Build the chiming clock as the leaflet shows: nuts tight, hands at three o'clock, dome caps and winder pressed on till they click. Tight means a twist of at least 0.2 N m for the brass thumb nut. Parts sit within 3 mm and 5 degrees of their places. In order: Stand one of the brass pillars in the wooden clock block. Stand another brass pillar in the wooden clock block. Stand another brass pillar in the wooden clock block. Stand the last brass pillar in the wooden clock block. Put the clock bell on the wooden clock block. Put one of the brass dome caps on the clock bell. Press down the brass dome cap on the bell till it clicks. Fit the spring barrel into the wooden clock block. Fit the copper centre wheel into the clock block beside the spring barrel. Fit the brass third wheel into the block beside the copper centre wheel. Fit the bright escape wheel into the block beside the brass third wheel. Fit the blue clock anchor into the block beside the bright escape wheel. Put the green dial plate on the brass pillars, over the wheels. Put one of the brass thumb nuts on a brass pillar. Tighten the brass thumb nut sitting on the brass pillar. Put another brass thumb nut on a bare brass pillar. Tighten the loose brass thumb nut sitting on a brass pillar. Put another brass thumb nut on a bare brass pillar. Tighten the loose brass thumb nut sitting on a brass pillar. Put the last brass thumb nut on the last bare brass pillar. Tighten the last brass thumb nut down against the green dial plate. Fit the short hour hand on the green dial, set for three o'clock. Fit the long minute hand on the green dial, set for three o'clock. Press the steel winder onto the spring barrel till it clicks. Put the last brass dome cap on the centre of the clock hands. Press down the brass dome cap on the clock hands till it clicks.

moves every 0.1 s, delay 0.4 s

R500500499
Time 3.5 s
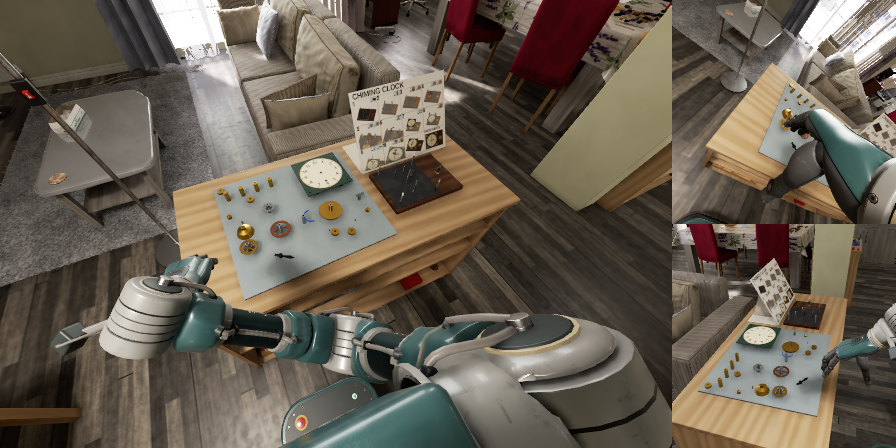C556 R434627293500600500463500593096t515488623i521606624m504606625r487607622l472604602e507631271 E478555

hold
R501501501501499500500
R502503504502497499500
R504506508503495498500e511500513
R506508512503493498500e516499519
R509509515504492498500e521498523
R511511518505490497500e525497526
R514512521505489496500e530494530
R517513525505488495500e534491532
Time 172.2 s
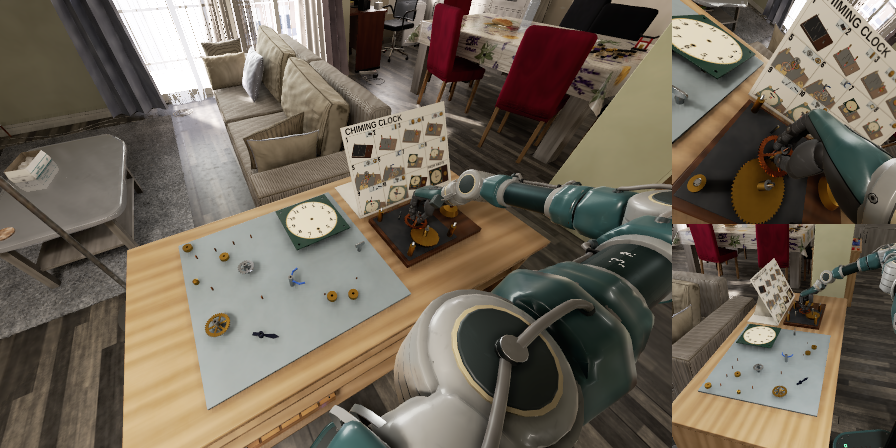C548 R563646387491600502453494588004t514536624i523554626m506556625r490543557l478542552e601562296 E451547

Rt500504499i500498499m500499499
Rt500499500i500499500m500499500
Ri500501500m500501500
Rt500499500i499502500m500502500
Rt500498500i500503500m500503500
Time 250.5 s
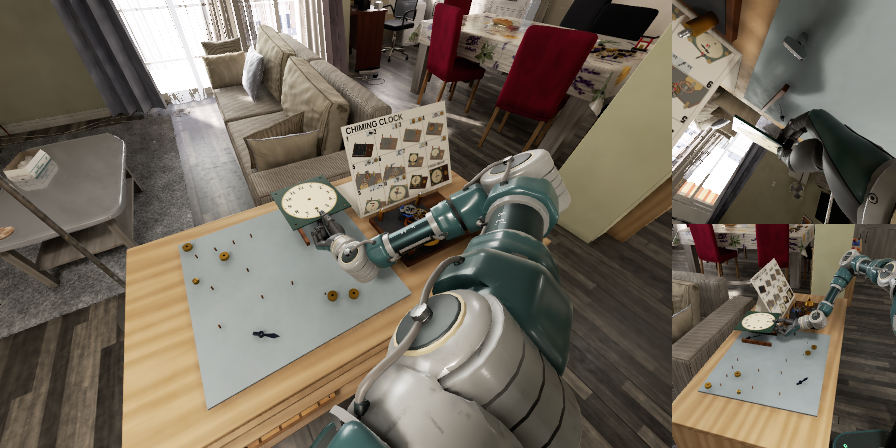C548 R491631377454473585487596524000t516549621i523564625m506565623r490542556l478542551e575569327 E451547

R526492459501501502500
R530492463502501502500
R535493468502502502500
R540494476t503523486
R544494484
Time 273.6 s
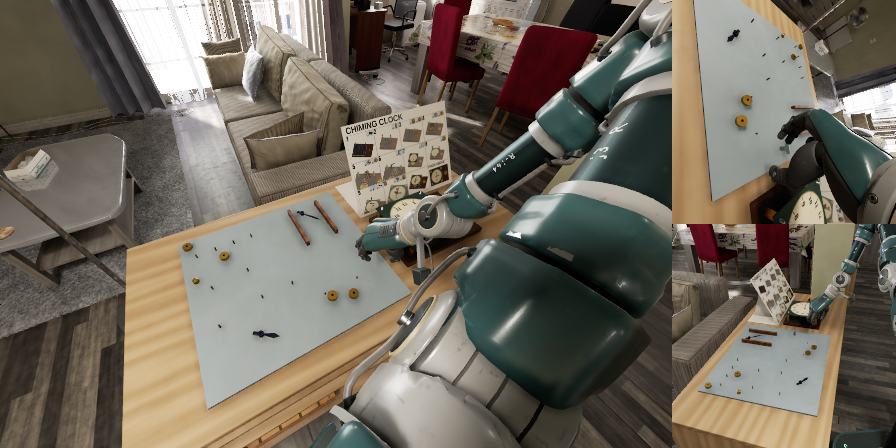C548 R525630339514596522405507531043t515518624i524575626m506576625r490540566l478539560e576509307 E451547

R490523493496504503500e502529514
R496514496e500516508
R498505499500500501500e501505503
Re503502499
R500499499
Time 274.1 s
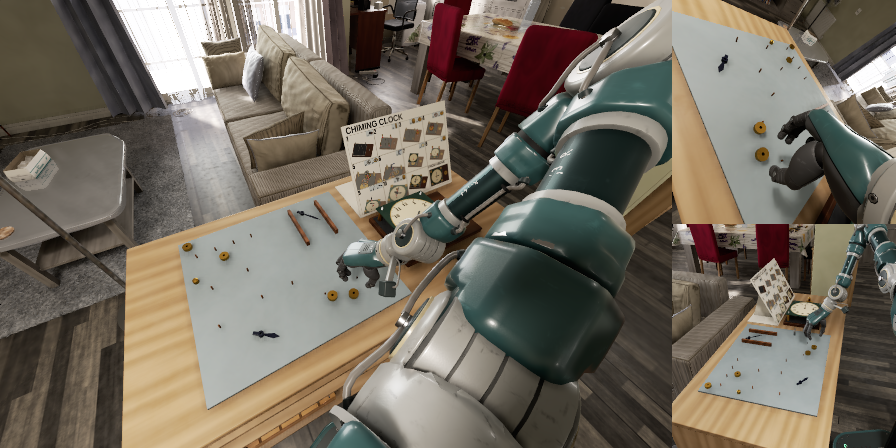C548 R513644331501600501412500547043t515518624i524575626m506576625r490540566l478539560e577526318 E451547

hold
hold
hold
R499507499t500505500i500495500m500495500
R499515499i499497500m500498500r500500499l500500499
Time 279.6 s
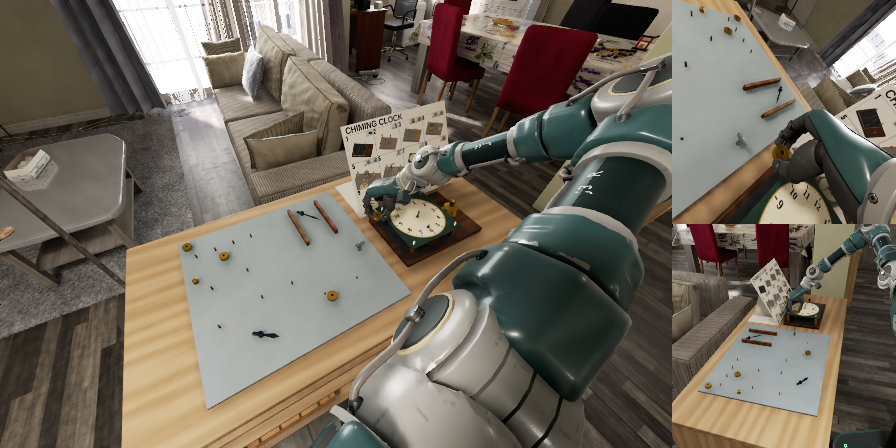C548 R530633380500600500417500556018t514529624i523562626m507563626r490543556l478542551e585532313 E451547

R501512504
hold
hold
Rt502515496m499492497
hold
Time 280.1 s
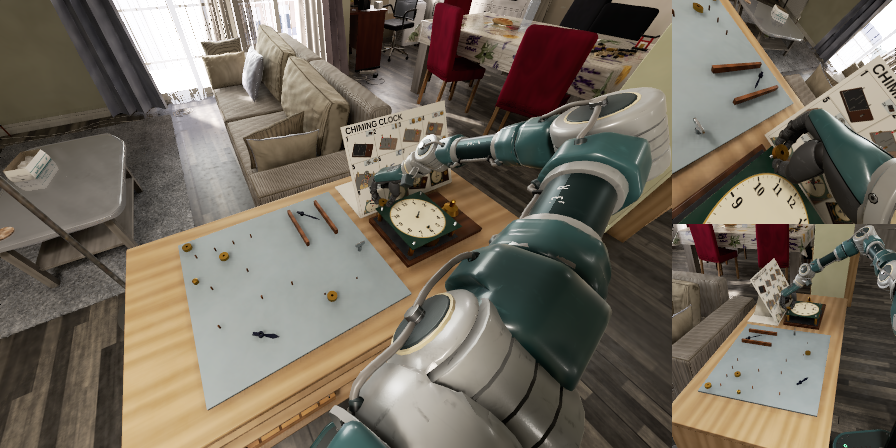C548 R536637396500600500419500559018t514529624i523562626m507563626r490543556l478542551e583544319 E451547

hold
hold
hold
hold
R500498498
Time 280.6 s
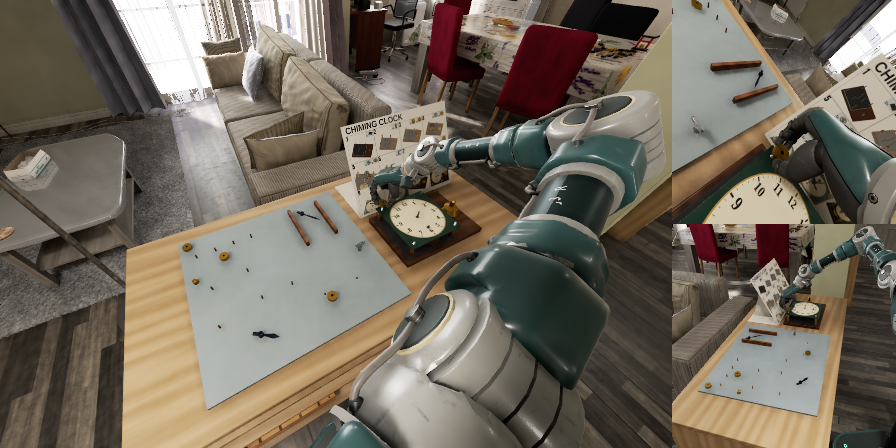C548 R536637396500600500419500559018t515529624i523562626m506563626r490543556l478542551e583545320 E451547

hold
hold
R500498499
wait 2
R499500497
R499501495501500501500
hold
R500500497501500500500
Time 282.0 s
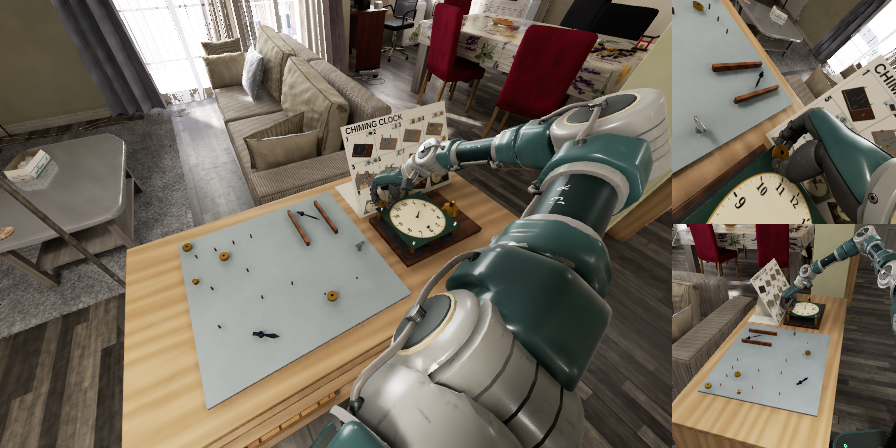C548 R536637395499600502419499559018t515529624i523562626m506563626r490543556l478542551e584544319 E451547

hold
R500501499499500500500
R500503500499502499500
R501503500499512499500
R501500499500521500500t501511497i499494498m500494497
R501499499500517500500t500504499i500498499m500498499
R500499499t500499500i499500500m500501500
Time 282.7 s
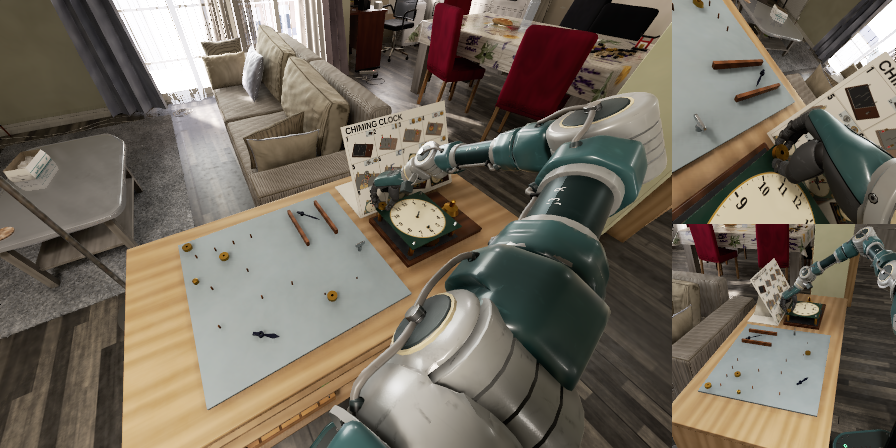C548 R537639395499600501419499559018t515529624i523562626m506563626r490543556l478542551e583546320 E451547

Rt500499500i500501500m500501500
Rt500498500i500502500m500502500
Rt500498500i500502500m500503500
Rt500495500i499506500m500506500r500499501l500499501
Rt500498500i499506499m500504500r500498504
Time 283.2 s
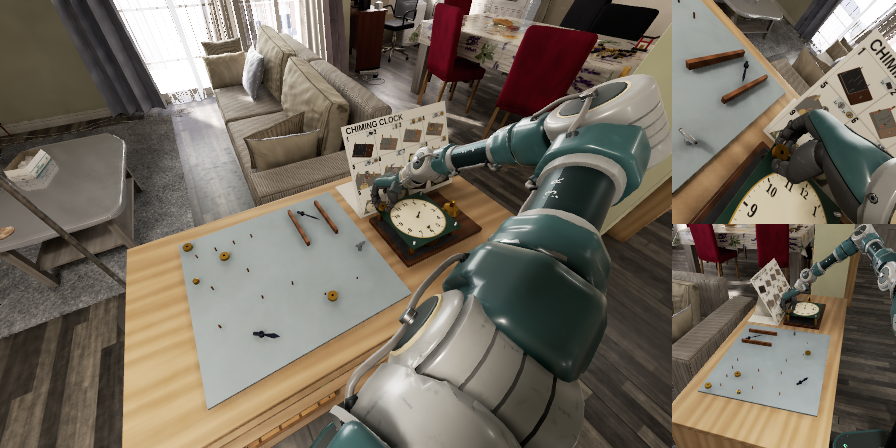C548 R537640396500600500433500574020t515528625i524563626m506564626r490543556l478542551e582541321 E451547

Ri500503500l501498505
Ri501500500r500499507l501499503
Rl501499506
Rr500500504
Rr500500502l500499504
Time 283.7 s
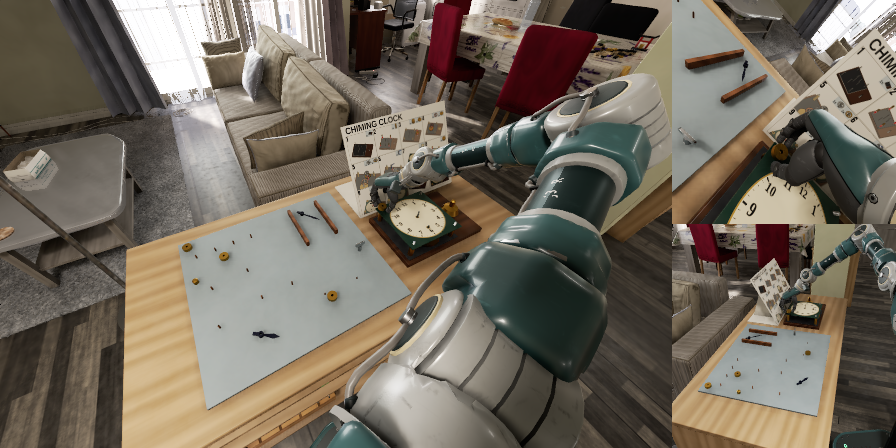C548 R537640396500600500433500574029t515524625i523568626m506569626r490542557l478541551e581541321 E451547

hold
Rr500500501l500500501
R499499499
R497499501502500502500
R495499502504500504500
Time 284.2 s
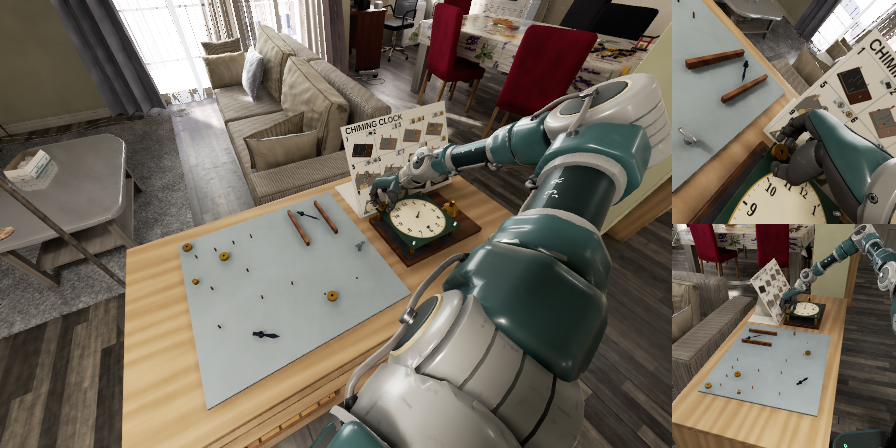C548 R537640396500600500433500574030t515524625i524569626m506570626r490541565l479539558e581541320 E451547

R490499501504500503500
R486499499
R484500500
R484499504t502506499
R487499509t502509499
R492499514t501511499
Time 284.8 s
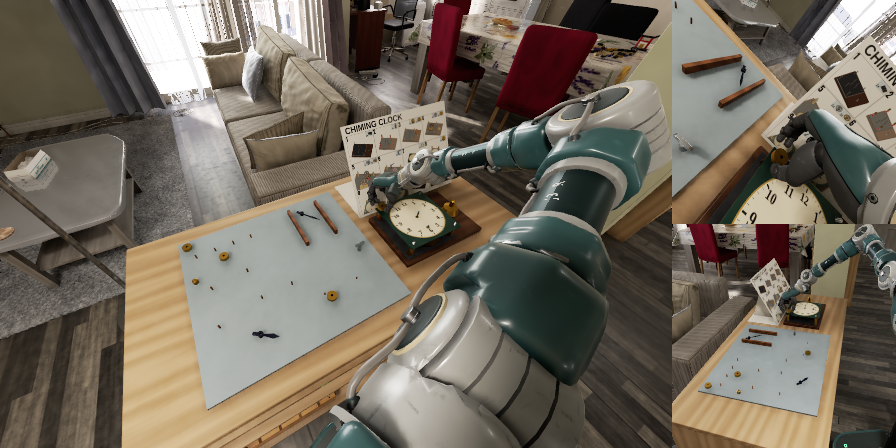C548 R535640397497600504433495574033t514521625i524569626m506570626r490540566l479539560e582543320 E451547

R499499515t498510498
R505499514t497507498
R510499510t495503499
R513499506t494499500
R514500500t496497501
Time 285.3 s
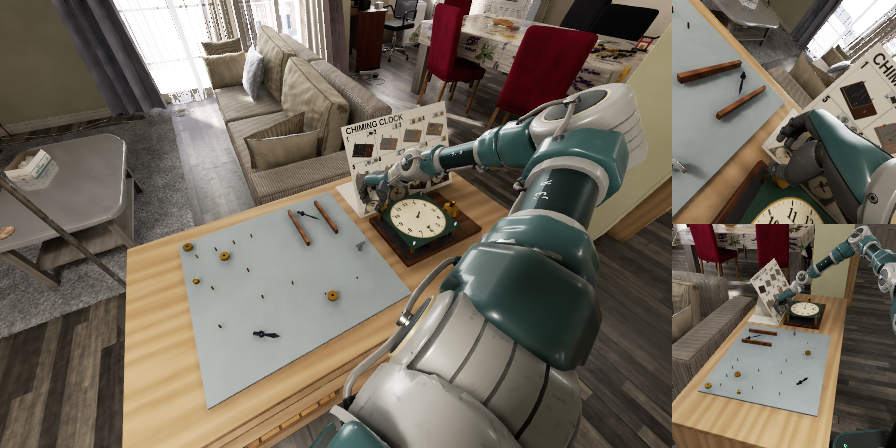C548 R529640400497600504433495574030t519525625i524569626m506570626r490540566l479539560e580545323 E451547

R514500494t497495501
R510499489t499494501
R506499485t501493501
R500499484t502494501
R494499484t504496501
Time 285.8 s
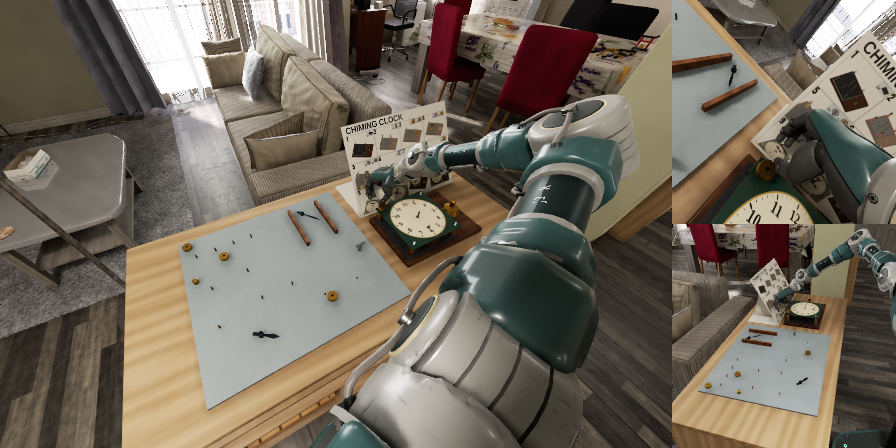C548 R534641404497600504433495574024t513531623i524569626m506570626r490540566l479539560e580548323 E451547

R489499488t505497501
R485499492t507500501
R484499499t506503500
R485499504t503505500
R490499510t501505499
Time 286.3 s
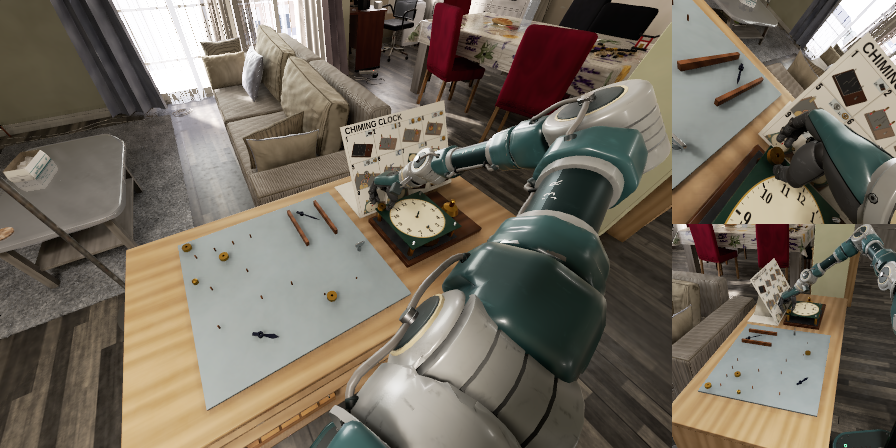C548 R536640398497600504433495574032t510522624i524569626m506570626r490540566l479539560e581543321 E451547

R494499513t499506499
R500499514
R505499513t495503500
R510499510t494502500
R513500506t492499500
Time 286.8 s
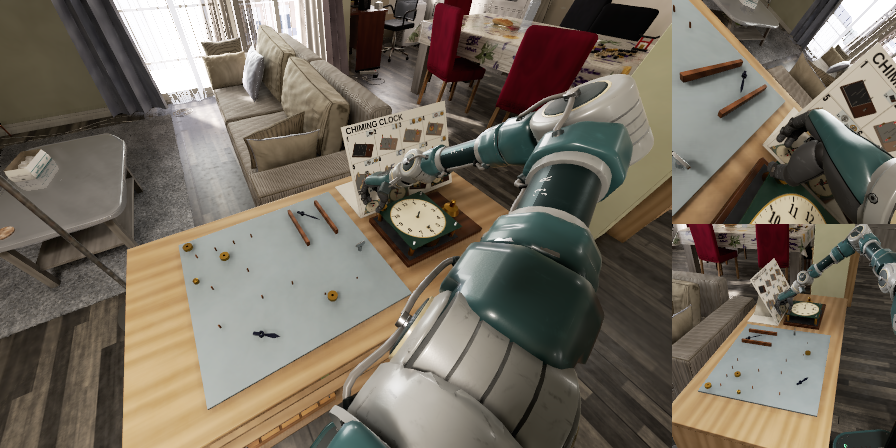C548 R529640399497600504433495574032t520523625i524569626m506570626r490540566l479539560e579542323 E451547

R515500499500500500500t493496500
R515500494t494494500
R511500488t497493501
R506500485t500494501
R500499484t501496501
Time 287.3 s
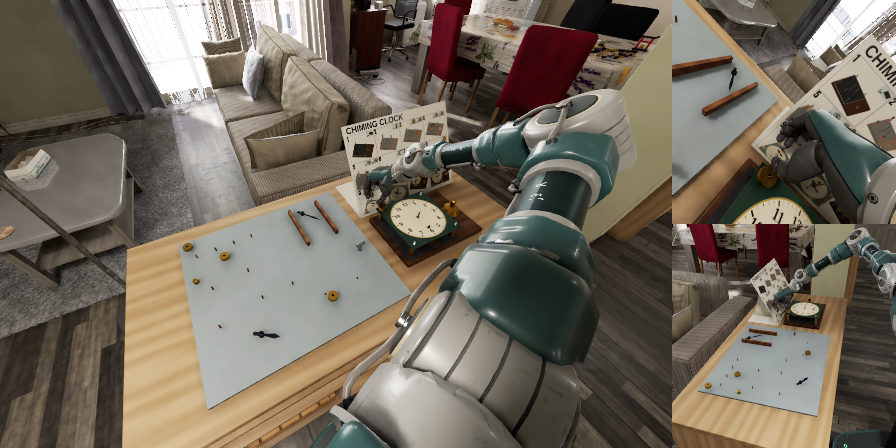C548 R532640404497600504433495574024t517530624i524569626m506570626r490540566l479539560e579546324 E451547

R495499485t502497500
R490499487t504499500
R487499492t505501500
R485499499t505504500
R486499505t503505500
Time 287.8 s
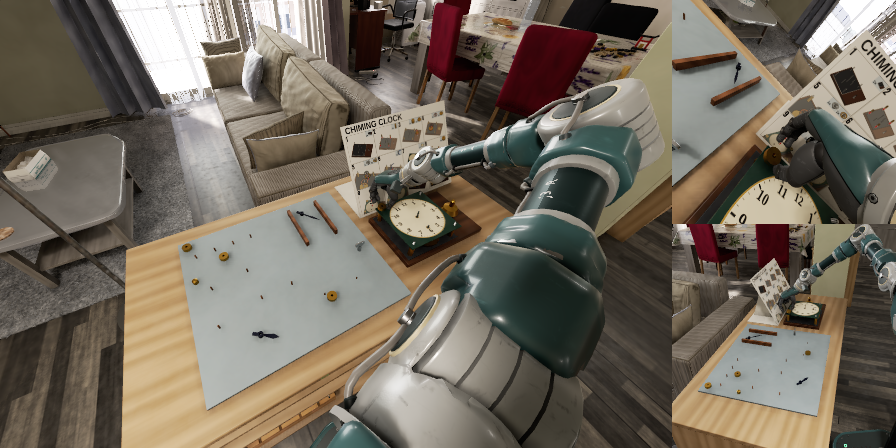C548 R536641399497600504433495574033t510522624i524569626m506570626r490540566l479539560e581543321 E451547

R489499510t502508500
R494499513t500508499e498514505
R499499514t498508499
R505499514t496506499
R511499511t494503499
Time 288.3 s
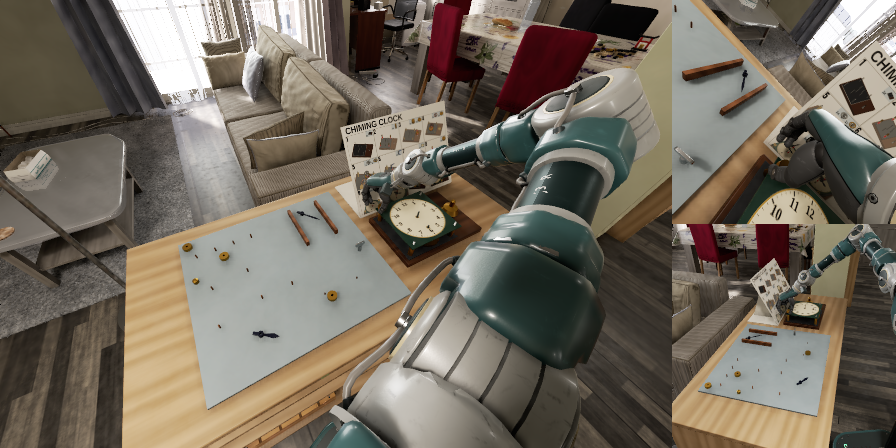C548 R530641397497600504433495574036t517519625i524569626m506570626r490540566l479539560e578541323 E451547

R514499507
R515500500t494497500
R514500494t496495501
R510499488t498494501
R506499485t500493501
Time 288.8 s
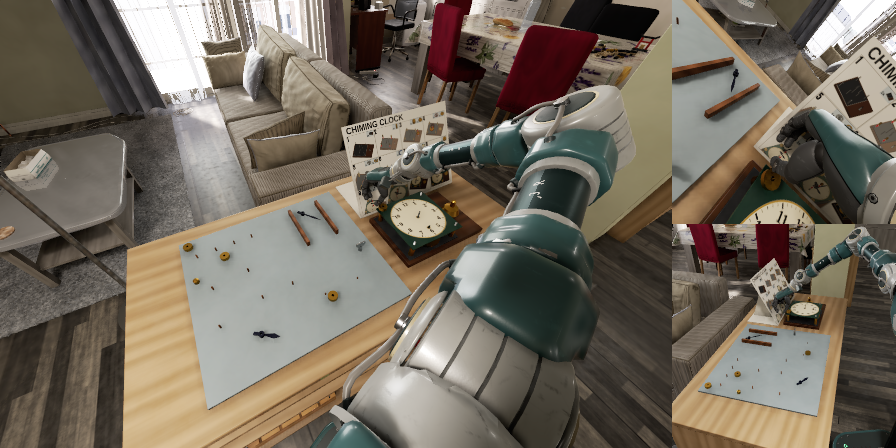C548 R531640404496600504434495575024t517531623i524569626m506570626r490540566l479539560e578546324 E451547

R500499484t502495501
R495499484t504495501
R490499487t505496501
R486499491t507500501
R484499498t507502500
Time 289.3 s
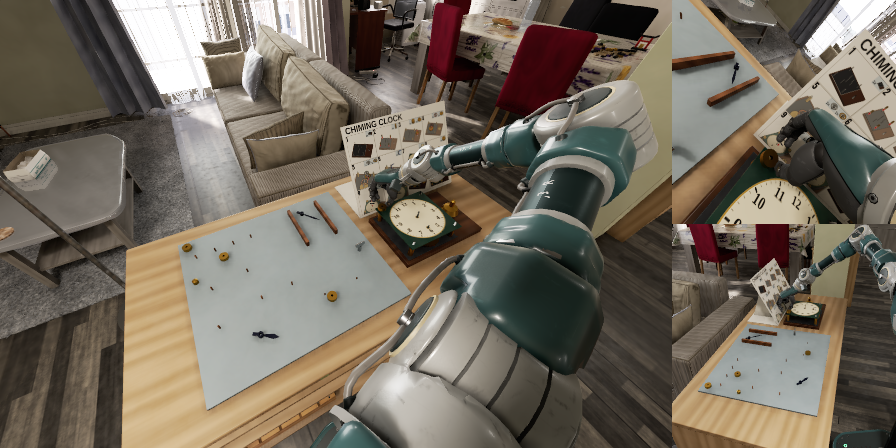C548 R536641401497600504433495574027t510527624i524569626m506570626r490540566l479539560e580544322 E451547

R485499504t505505500
R489500510t502506499
R494500513t500506499
R500499514t498506499
R505498514t495505499
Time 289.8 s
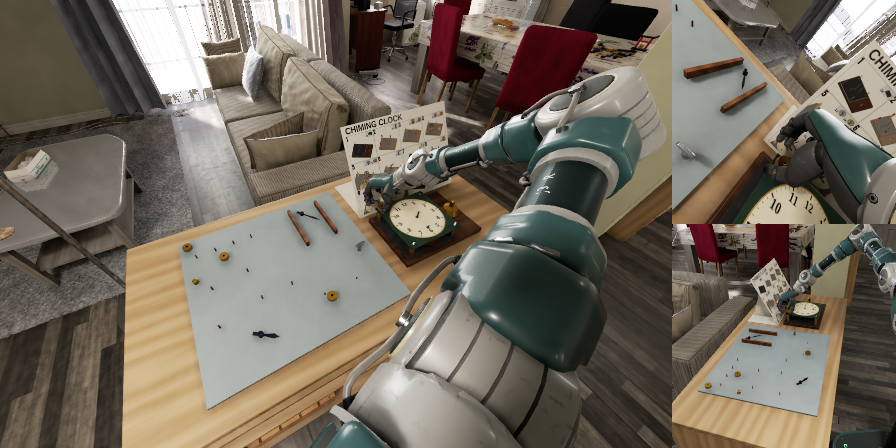C548 R532641396497600504433495574036t516519625i524569626m506570626r490540566l479539560e579540322 E451547

R511499510t494502500
R514500505t493499500
R515500498t495497501
R514500493t496494501
R510499488t498494501
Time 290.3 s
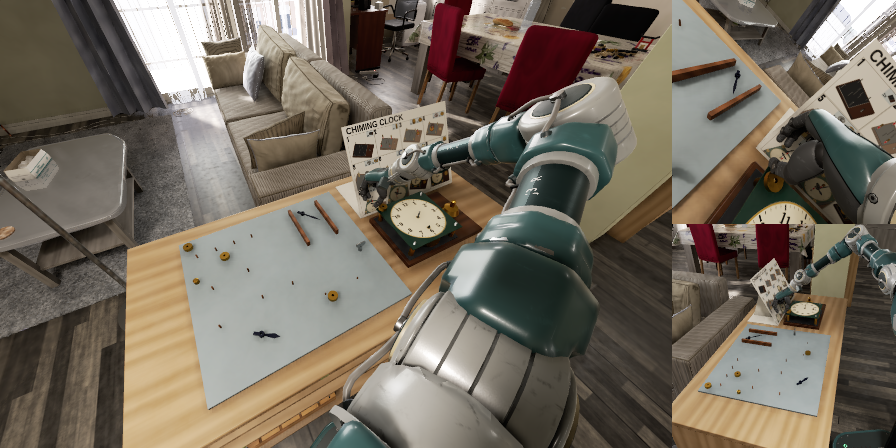C548 R530640403496600504434495575026t519528624i524569626m506570626r490540566l479539560e577544325 E451547

R506499485t500493501
R500499484t502495500
R497499484t503497500
R499500487498500498500t504499500
R502499491496500497500t504501500
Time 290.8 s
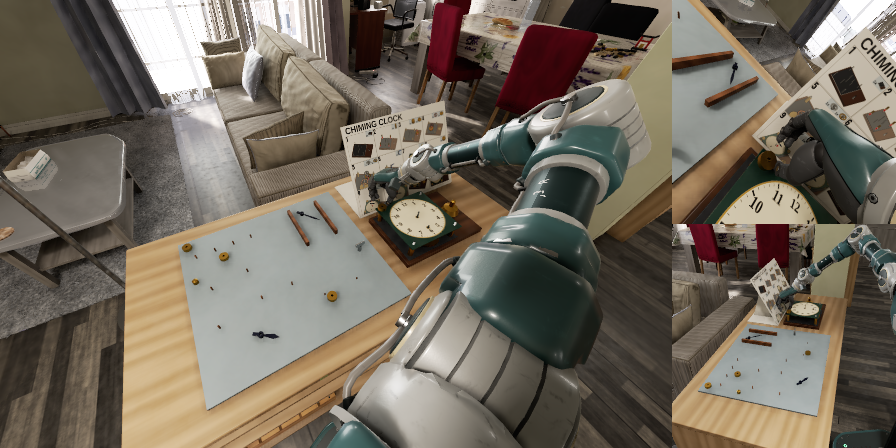C548 R536641402496600504433495574028t512526624i524569626m506570626r490540566l479539560e579544323 E451547

R502500495497500497500t502502500
Rt501503500
hold
R500499499
hold
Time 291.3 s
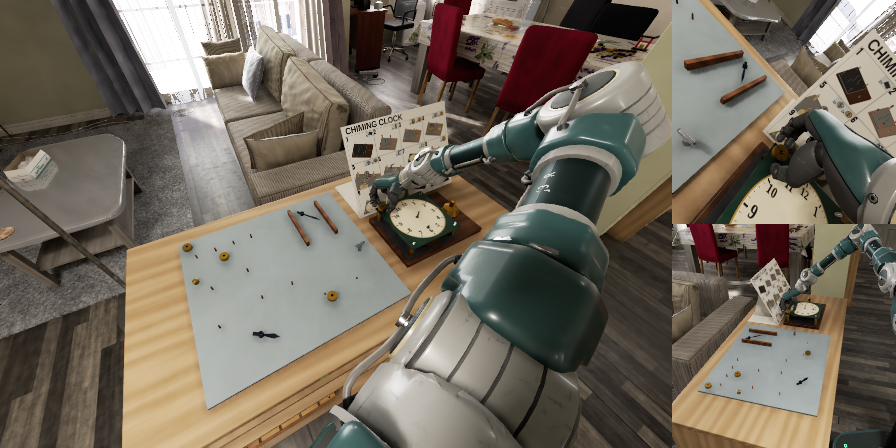C548 R536641396499600501433498574033t515521624i524569626m506570626r490540566l479539560e579539322 E451547

hold
R497499501502500502500
R494498503504500504500
R490498501
R486499498
R484500500t500504500
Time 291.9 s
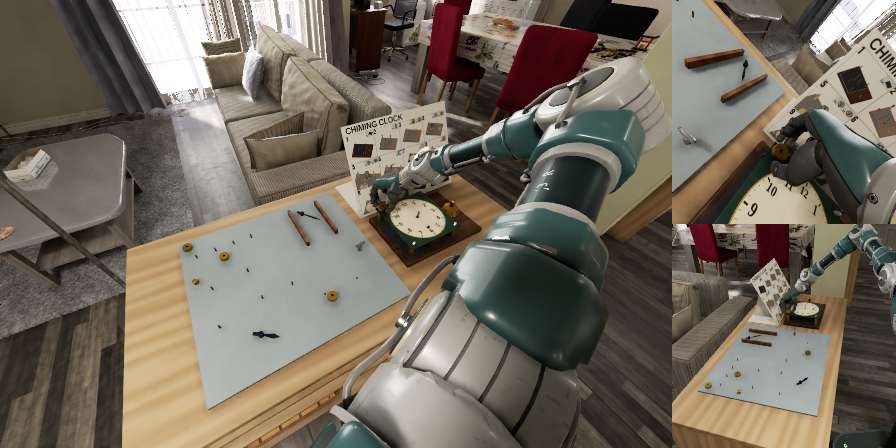C548 R537641395500600500433500574030t516524624i524569626m506570626r490540566l479539560e578538322 E451547

R484499504t500506499
R488499510t500508499
R493499514t499510499
R500499515t498509499
R506499514
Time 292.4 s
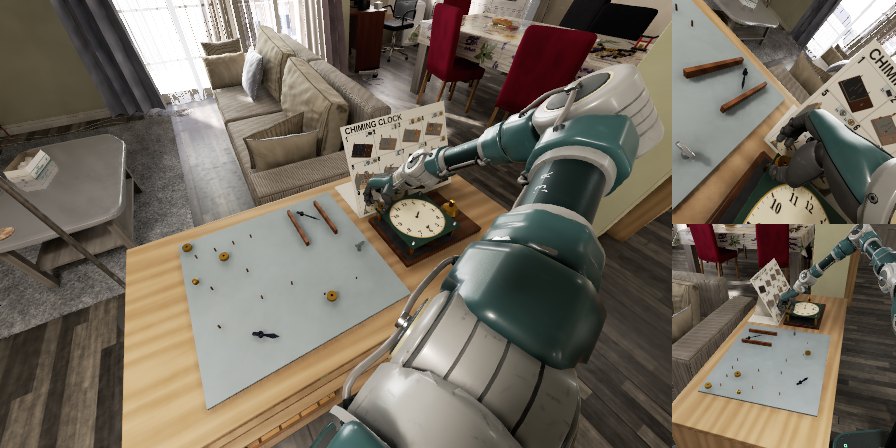C548 R531641397496600504433495574036t515518625i524569626m506570626r490540566l479539560e578540323 E451547

R511499510t496502499
R513499505t498499500
R514499498t498496500
R513499493t500495501
R510499488t500494501
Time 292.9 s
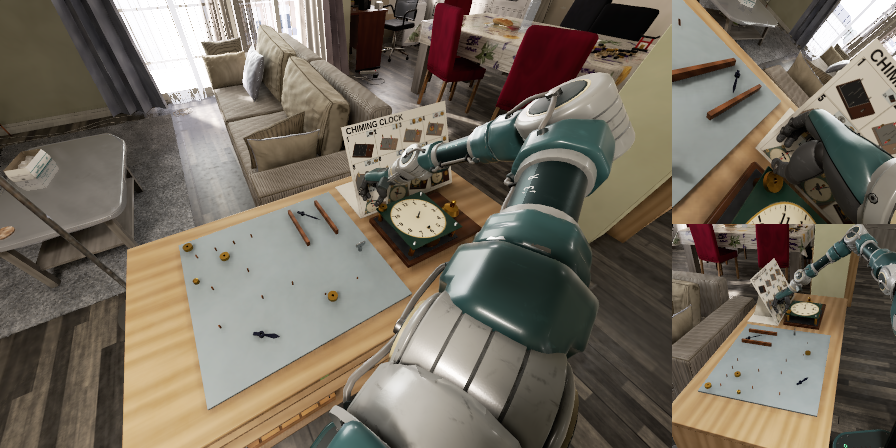C548 R530641403496600504433495574025t516529624i524569626m506570626r490540566l479539560e576543326 E451547

R506500484t501492502
R501500482t502491502
R495500483t504492501
R489500486t506495501
R486500491t507499500
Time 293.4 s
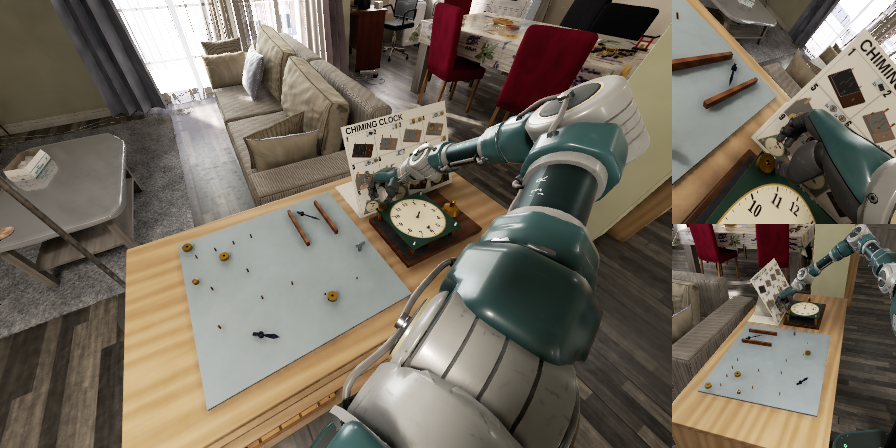C548 R536640402496600504433495574025t512529623i524569626m506570626r490540566l479539560e578543323 E451547

R484499498t506503500
R486499504t503504499
R490499509t501506499
R494499512t499505499
R500499513t497505500
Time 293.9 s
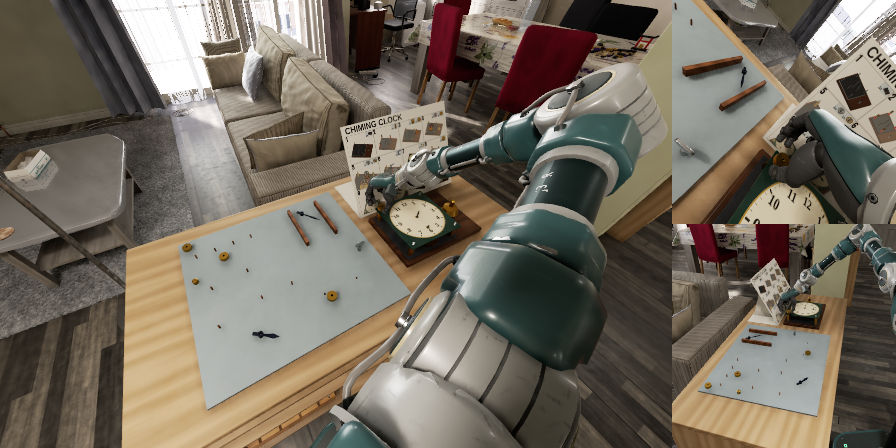C548 R532641396496600504433495574037t516518625i524569626m506570626r490540566l479539560e578539323 E451547

R505500512t496504500
R511500510t494502500e505514499
R514500506t493500500e507512497
R515500499t493497500e508507495
R514500493t495495500e508503494
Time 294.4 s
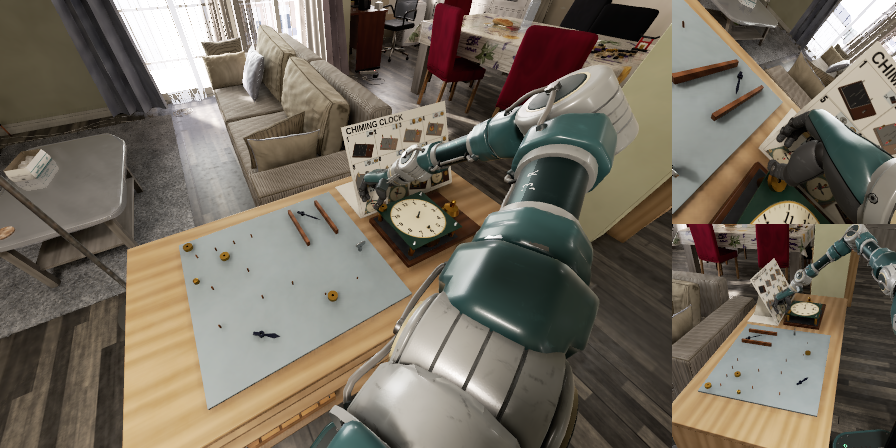C548 R529640402496600503433495574029t520525624i524569626m506570626r490540566l479539560e575541326 E451547

R509499488t498495500
R506499484t500494501
R501499484t502496501
R495499484t504497501
R489500487t506499501
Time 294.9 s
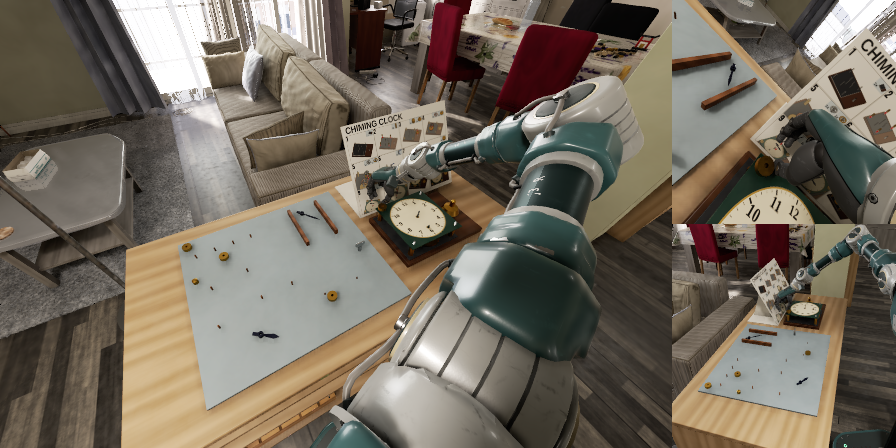C548 R534640403496600504434495575026t512528623i524569626m506570626r490540566l479539560e577543324 E451547

R486499492
R485499498t506504500
R485499504t505507499
R488499510t504508499
R493499514t501508499
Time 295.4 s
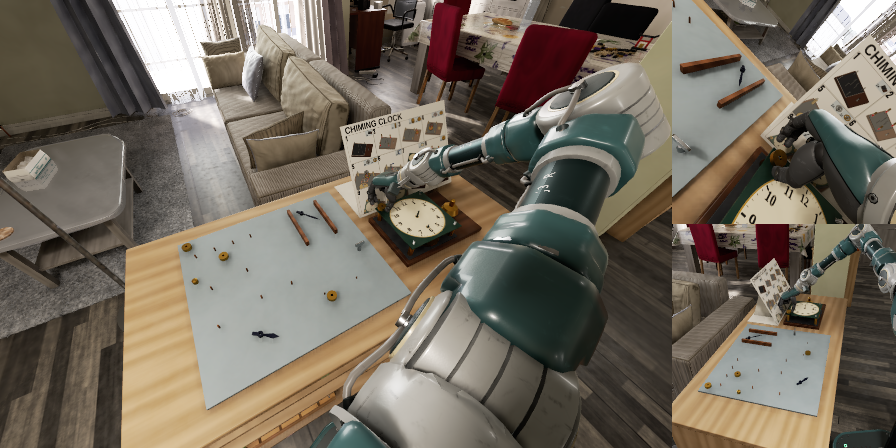C548 R534640397497600504433495574036t511519625i524569626m506570626r490540566l479539560e579539322 E451547

R500499514t499505499
R506499512t497503499
R511499509
R513499505t496499500
R514499499t496497501
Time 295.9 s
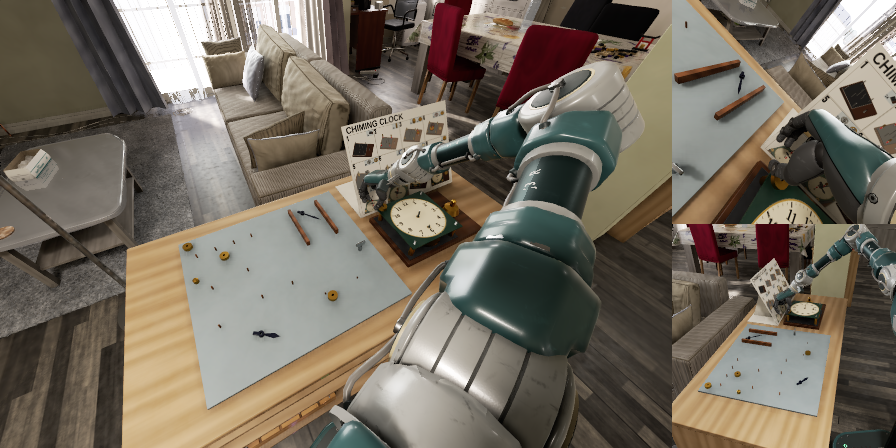C548 R528640400497600504433495574029t519526624i524569626m506570626r490540566l479539560e575540325 E451547

R514500493t496495502
R509500488t499495501
R506500484t500492501
R500500483t502491501
R495499483
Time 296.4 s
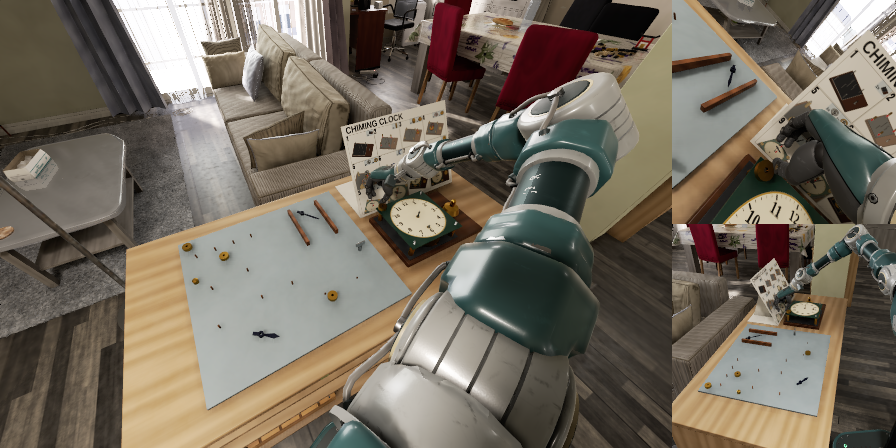C548 R534640404496600504433495574024t514530623i524569626m506570626r490540566l479539560e576543325 E451547

R489499486t505495501
R485499491t506499501
R484499498t505502500
R486499504t503505500
R490499509t501506500
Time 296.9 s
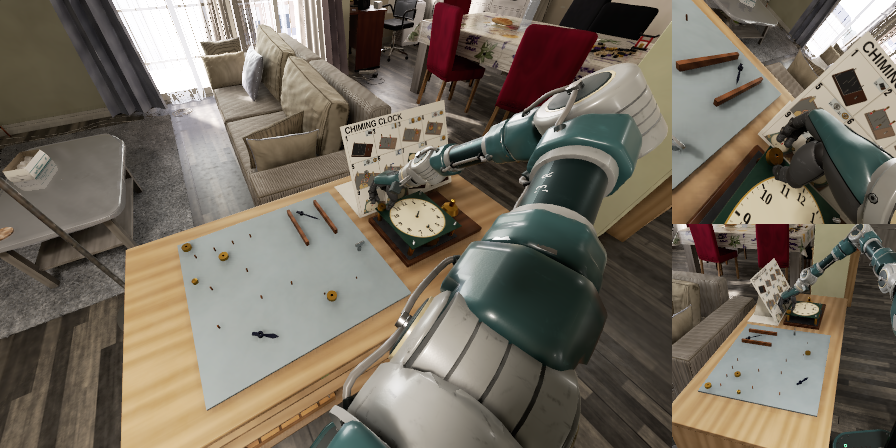C548 R535640398497600504433495574033t510521624i524569626m506570626r490540566l479539560e578539322 E451547

R494499513t499507499
R500499513t498505499
R506499513
R511499510t495502500
R514500504t496499500
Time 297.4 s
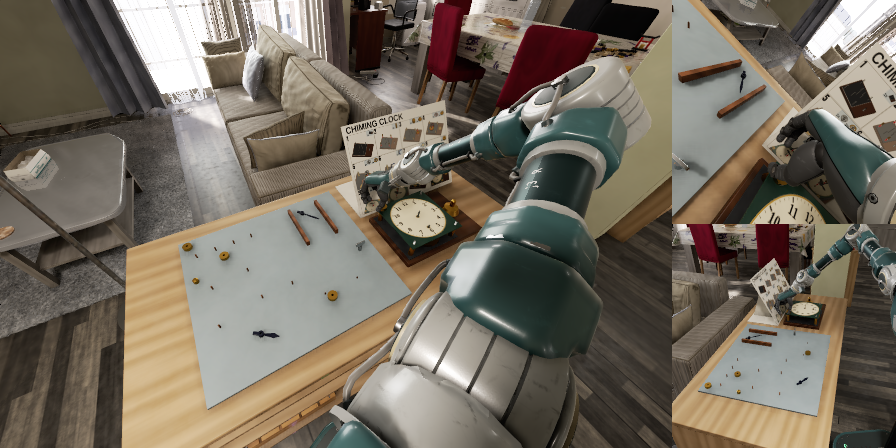C548 R529640398497600504433495574033t518521625i524569626m506570626r490540566l479539560e575539325 E451547

R515500498t495497500
R513500493t496495500
R509499488t498494501
R506499484t499492501
R501499482t501492502
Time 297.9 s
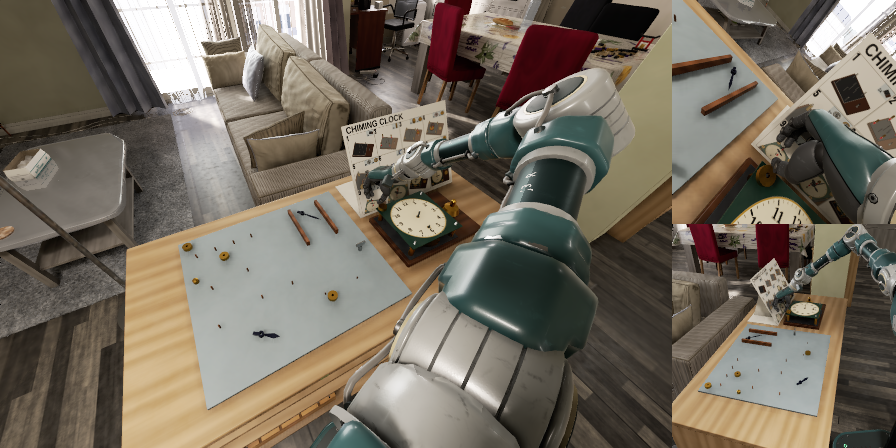C548 R533640404496600504433495574025t516529624i524569626m506570626r490540566l479539560e575542326 E451547

R498500482t503493501
R499500485498500498500t505495501
R501500490496500496500t506499501
Rt502502500
Rt501504500
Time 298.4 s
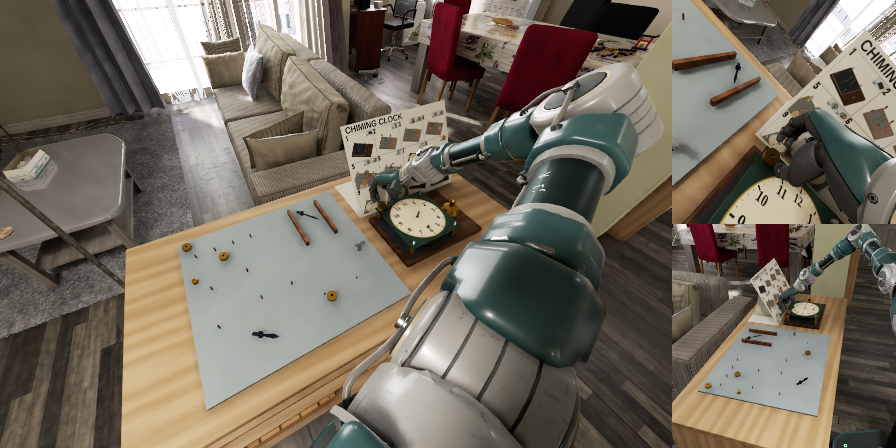C548 R536640400497600504433495574029t510525624i524569626m506570626r490540566l479539560e578539323 E451547

hold
R501499498
hold
hold
hold
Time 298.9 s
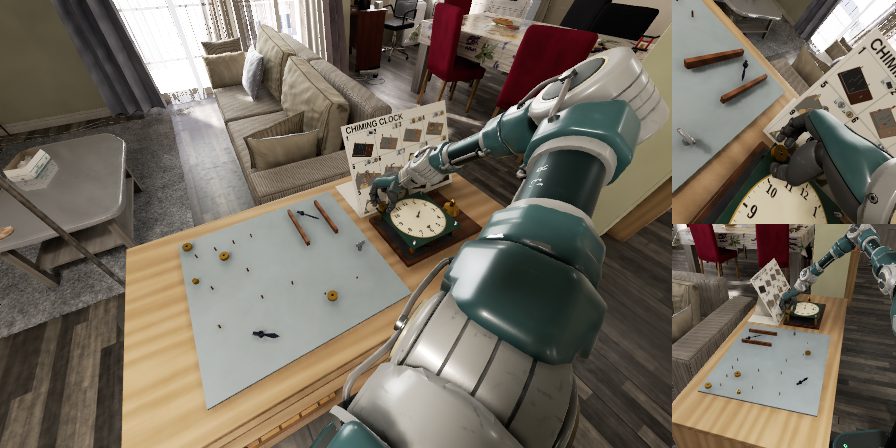C548 R536640396500600500433500574032t515522625i524569626m506570626r490540566l479539560e576536323 E451547

R498499500502500502500
R495498502504500504500
R490499500
R486499498
R484499500t501504499
R484499504t501506499
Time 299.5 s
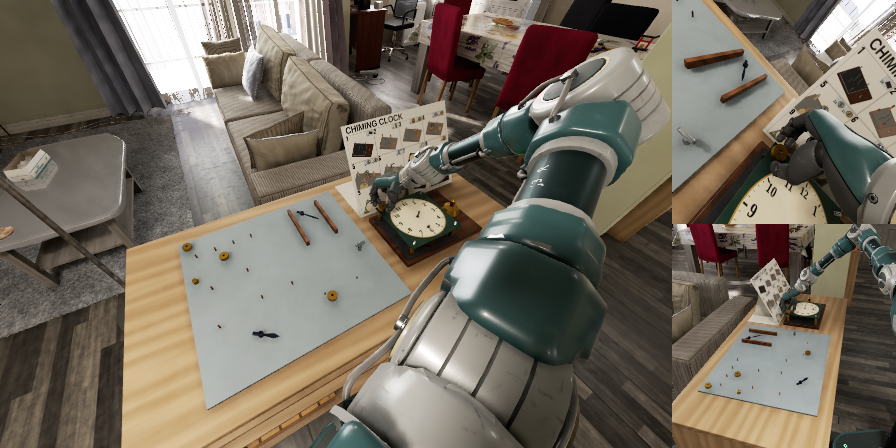C548 R536640396499600501433499574030t516524625i524569626m506570626r490540566l479539560e577537323 E451547

R488499509t501508498
R493499513t499509498
R500499515t498509498
R506499514t497506499
R511499510t497502500
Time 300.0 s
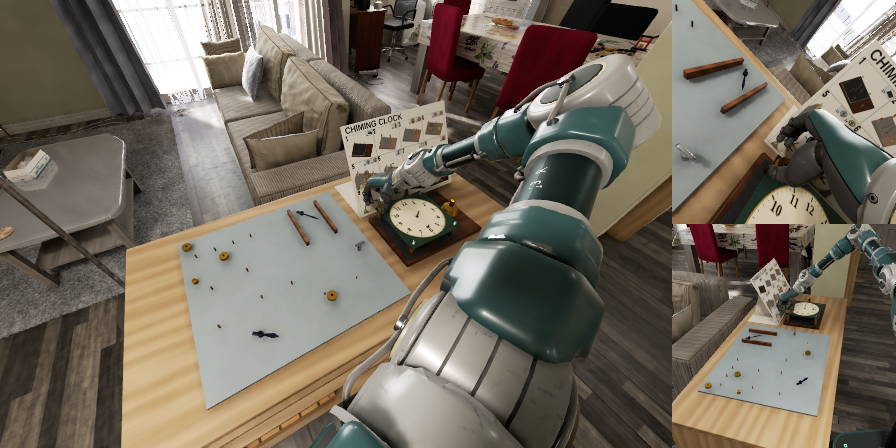C548 R530640397497600503433495574036t516519625i524569626m506570626r490540566l479539560e576538325 E451547

R514499505
R514499499t499497501
R513499493t499495501
R509499488t500494501
R506500485
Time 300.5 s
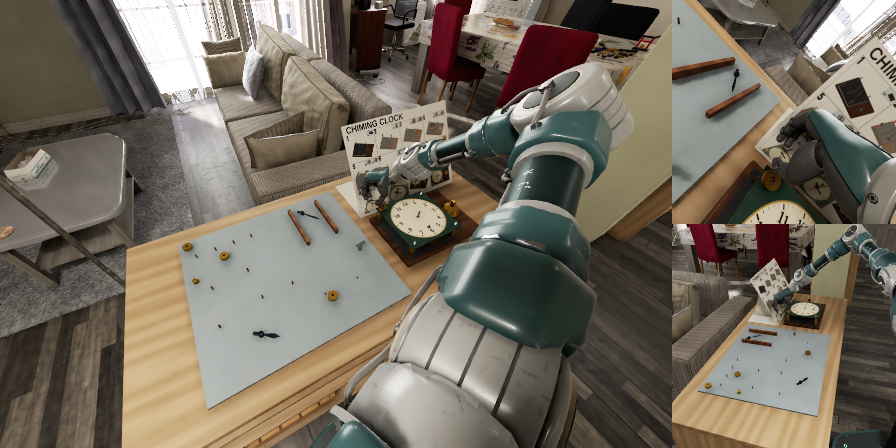C548 R530640403497600503433495574025t515530623i524569626m506570626r490540566l479539560e574541327 E451547

R501500483t503492502
R495500483
R489499486t506495501
R485499490t507499500
R484499498t506503500
